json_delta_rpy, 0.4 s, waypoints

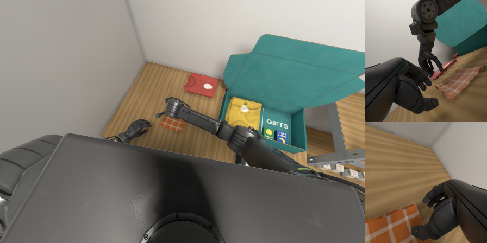R 448 148 872, 4 3 -100, 91 41 5, 45, tips 12 10 104, 18 68 105, 3 69 105, -11 69 102, -23 71 92. L 309 239 873, 54 -40 -74, -65 37 -67, 23, tips 13 -21 105, 18 -57 106, 3 -57 105, -11 -58 102, -24 -59 92. Base. Camera 110 13 1491, 40 7 -91, 18 -98 0

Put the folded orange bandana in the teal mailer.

{"right": {"position": {"x": 14.4, "y": -32.0, "z": -19.0}, "rotation": {"roll": -1.6, "pitch": 1.8, "yaw": -30.6}, "grip": 0.60, "thumb": {"thumb_x": 0.0, "thumb_y": -1.3, "thumb_z": 0.0}, "index": {"index_x": 0.0, "index_y": 1.0, "index_z": 0.0}, "middle": {"middle_x": 0.0, "middle_y": 1.0, "middle_z": 0.0}, "ring": {"ring_x": 0.0, "ring_y": 0.6, "ring_z": 0.0}, "little": {"little_x": 0.0, "little_y": 1.0, "little_z": 0.0}}, "left": {"position": {"x": 0.0, "y": 0.1, "z": 0.0}, "grip": 0.30, "thumb": {"thumb_x": -0.4, "thumb_y": 0.2, "thumb_z": -0.3}, "index": {"index_x": 0.0, "index_y": 0.1, "index_z": 0.0}, "middle": {"middle_x": 0.0, "middle_y": -0.2, "middle_z": 0.0}, "ring": {"ring_x": 0.0, "ring_y": -0.1, "ring_z": 0.0}, "little": {"little_x": 0.1, "little_y": 0.5, "little_z": -0.1}}, "base": {"forward": 0.1, "left": 0.1, "turn_left": 0.0}}
